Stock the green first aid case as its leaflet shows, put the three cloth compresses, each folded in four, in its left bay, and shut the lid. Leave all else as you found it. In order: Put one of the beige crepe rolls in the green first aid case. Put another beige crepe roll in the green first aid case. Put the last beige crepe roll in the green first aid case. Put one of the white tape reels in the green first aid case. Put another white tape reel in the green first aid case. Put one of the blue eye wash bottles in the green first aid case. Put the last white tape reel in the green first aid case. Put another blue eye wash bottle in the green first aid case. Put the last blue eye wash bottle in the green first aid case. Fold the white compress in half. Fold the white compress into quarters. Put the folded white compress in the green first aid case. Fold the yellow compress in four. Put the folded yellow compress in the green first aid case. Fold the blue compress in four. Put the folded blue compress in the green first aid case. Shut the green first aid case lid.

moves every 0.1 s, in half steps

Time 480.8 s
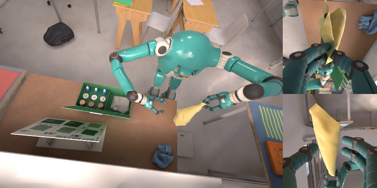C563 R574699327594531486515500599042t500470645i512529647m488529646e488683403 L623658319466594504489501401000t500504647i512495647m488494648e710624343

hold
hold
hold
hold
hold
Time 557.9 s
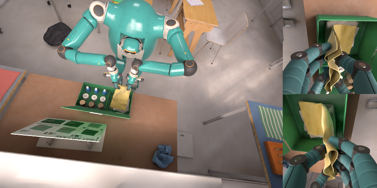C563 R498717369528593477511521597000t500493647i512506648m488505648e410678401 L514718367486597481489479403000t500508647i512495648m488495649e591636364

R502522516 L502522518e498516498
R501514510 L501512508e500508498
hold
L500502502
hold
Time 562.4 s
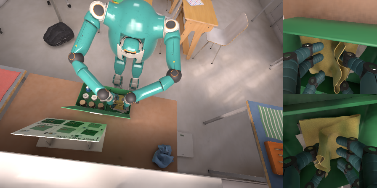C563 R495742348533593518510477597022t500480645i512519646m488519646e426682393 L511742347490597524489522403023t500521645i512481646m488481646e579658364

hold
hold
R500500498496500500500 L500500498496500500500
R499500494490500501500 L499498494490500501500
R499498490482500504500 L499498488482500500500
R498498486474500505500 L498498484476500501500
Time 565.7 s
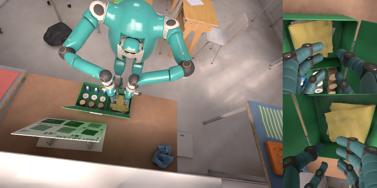C563 R495719342528593477511521597022t500480645i512519646m488519646e414674395 L510720341486597481489479403023t500521645i512481646m488481646e588636363

B500503500
B501506500
B501509500
B501512500
B502515500
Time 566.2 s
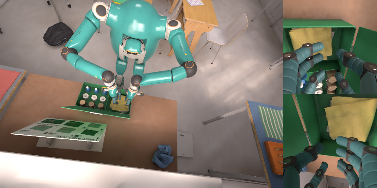C563 R499719341528593477511521597022t500480645i512519646m488519646e418674394 L515720340486597481489479403023t500521645i512481646m488481646e591636362

B502518500
B502521500
B502524500
B503526500
B503528500
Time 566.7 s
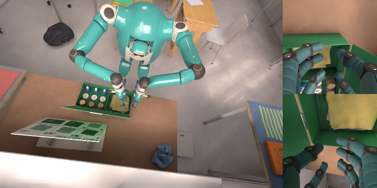C563 R512719339528593477511521597022t500480645i512519646m488519646e430674392 L527720337486597481489479403023t500521645i512481646m488481646e603636359

B503530500
B503532500
B504533500
B504535500
B504537500
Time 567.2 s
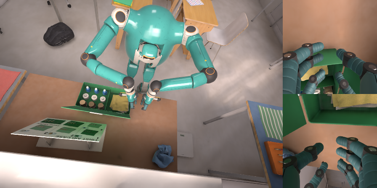C563 R529719334528593477511521597022t500480645i512519646m488519646e447674388 L545720333486597481489479403023t500521645i512481646m488481646e620636356

B504538500
B504538500
B504538500
B504539500
B504539500
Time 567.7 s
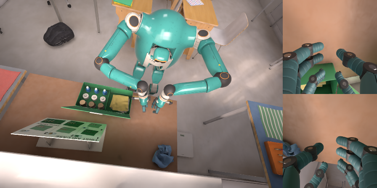C563 R550719330528593477511521597022t500480645i512519646m488519646e468674383 L566720329486597481489479403023t500521645i512481646m488481646e641636351

B504539500
B504538500
B504538500
B504537500
B504535500
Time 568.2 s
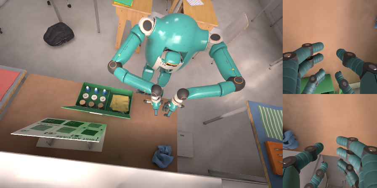C563 R571719325528593477511521597022t500480645i512519646m488519646e489674379 L587720324486597481489479403023t500521645i512481646m488481646e662636346

B504533500
B503532500
B503530500
R500500500 B503528500
B503526500
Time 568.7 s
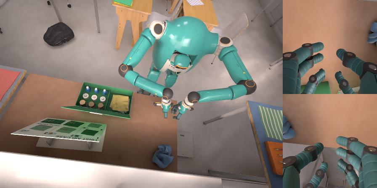C563 R587719322528593477511521597022t500480645i512519646m488519646e505674375 L603720321486597481489479403023t500521645i512481646m488481646e679636343

B503524500
B502521500
B502518500
B501515500
B501512500
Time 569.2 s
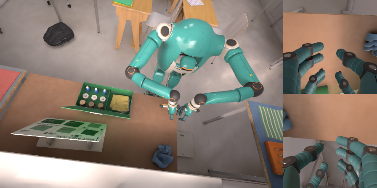C563 R597719319528593477511521597022t500480645i512519646m488519646e516674372 L613720318486597481489479403023t500521645i512481646m488481646e689636340

B501510500
B501507500
hold
hold
hold
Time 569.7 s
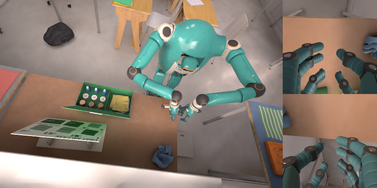C563 R599719319528593477511521597022t500480645i512519646m488519646e519674372 L615720318486597481489479403023t500521645i512481646m488481646e692636340

hold
hold
hold
hold
hold
R500512502502500500500 L500512502502500500500e506524497
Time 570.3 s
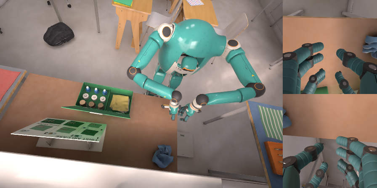C563 R599719319528593477511521597022t500480645i512519646m488519646e519674372 L615720318486597481489479403023t500521645i512481646m488481646e692636340

R500532504e495524491 L500532504504500500500e515570488
R500552504504500500500e490544483 L502552504e520608481
R500554500e489552479 L502556502e520618483
R500544498e490548481 L500544498e517608488
R500536498e492544483 L500536496e511596491
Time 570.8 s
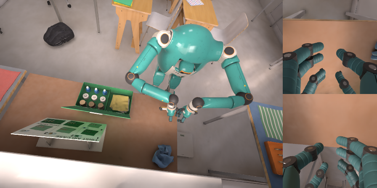C563 R599732320528594479511518598022t500480645i512519646m488519646e517685368 L615733319486598483489481402023t500521645i512481646m488481646e697662336

R500530496498500500500e492540483 L500532496498500500500e507588493
R501522496496500500500e492534483 L500524496e505584495
R500510496496500500500e492526483 L500510496496500500500e503574496
R500498496e495508489 L500498496e500544500
hold
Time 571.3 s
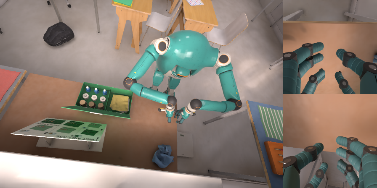C563 R599737319528593477511521597022t500480645i512519646m488519646e515693364 L615738318486597481489479403023t500521645i512481646m488481646e698683335

R500498500
hold
hold
R498498500500500498500t500492500i500508500m500508500 L503500496500498504500t500503500i500497500m500497500
R494492503501500494500t500490500i500510500m500510500 L506498487501498508500
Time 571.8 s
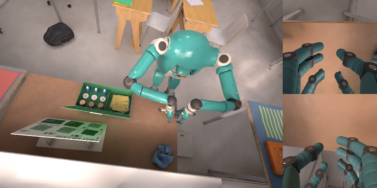C563 R599736319529593477511521597025t500478645i512521646m488520646e515692364 L616737317485597481490479403024t500521645i512481646m488480646e699683336

R486486504503500490500 L513494474502496518500t500502500m500498500
R480480504504498485500 L521494461503494524500
R477474507506498481500 L527492454503494528500
R475470507505498479500 L526490450504494532500
R473470507505498479500 L526490450504492534500
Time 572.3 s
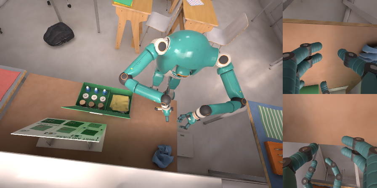C563 R594730320542589481512515598042t500470645i512529646m488529646e506690371 L620735307464592482499480402028t500523645i512478646m488478647e712684341

R474472505505500479500 L526492450504492534500
R476472505505500479500 L522498453506492532500
R477472507504498479500 L514504454508490529500
R477472507502498480500 L503510459512488529500
R479472507501498478500 L494518465513486527500
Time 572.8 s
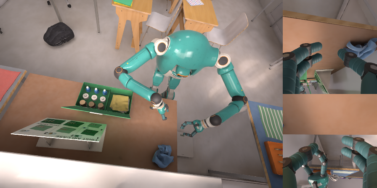C563 R588722322559580485514509599042t500470645i512529646m488529646e497688380 L624734294440579484513489401028t500523645i512478646m488478647e720689348

R480472504501500478500 L492520465515486526500
R480472504499500478500 L491520463515486526500
R482472504497500476500 L492522465515486526500
R483474506499500476500 L490522467515486526500
R481474506499498478500 L492520465515486526500
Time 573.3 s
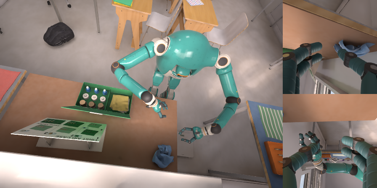C563 R583714324575565485515506599042t500470645i512529646m488529646e492689390 L622739285424564485526508404028t500523645i512478646m488478647e716699349

R483474506499498478500 L492520465515486526500
R485474506499500478500 L490522465515486526500
R485472506499500478500 L490522467515486524500
R485470506499498478500 L486522467513488523500
R487472506501498478500 L482522470511488521500
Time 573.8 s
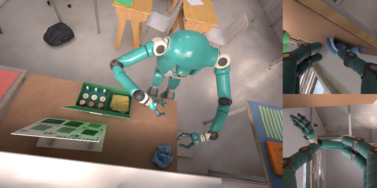C563 R578705325586548485515504599042t500470645i512529646m488529646e490693397 L619744275413546483533529410028t500523645i512478646m488478647e705708350

R489474505501498478500 L473522475508492513500
R489476505502500480500 L466520482503496506500
R492482503500500486500 L470514488
R496490502501500492500 L483510494
L494504497
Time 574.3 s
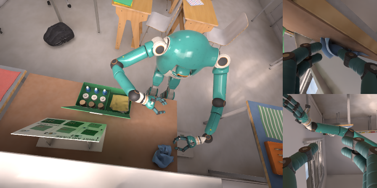C563 R576699326593535486515500599042t500470645i512529646m488529646e490697400 L612748270411540481534534412028t500523645i512478646m488478647e695710348

R500500500500500498500
hold
hold
hold
L498502500
L496502500
